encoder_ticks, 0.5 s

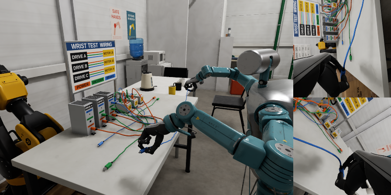R joints 133 73 -104 118 58 -81 52, 567 -403 129, 9 -27 -96, 97 -18 15, 3, tips 18 34 106, 18 59 108, 6 45 62. L joints 96 88 -65 115 57 -63 -10, 561 503 134, 31 62 -72, -89 46 1, 3, tips 18 -34 106, 19 -58 108, 6 -45 62. Torso joints 143. Base. Camera 302 1038 530, 39 -87 -30, -92 -40 -2
3566,2876,870,3389,2703,1126,2643,3,18,34,106,18,59,108,6,45,62,3137,3051,1305,3360,2695,1332,1935,3,18,-34,106,19,-58,108,6,-45,62,143,0,0,2048

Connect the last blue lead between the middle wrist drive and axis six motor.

3565,2874,870,3389,2703,1125,2644,0,18,41,102,19,51,103,6,45,63,3136,3051,1304,3358,2696,1334,1933,0,18,-42,102,20,-49,103,6,-45,61,143,105,1,2048
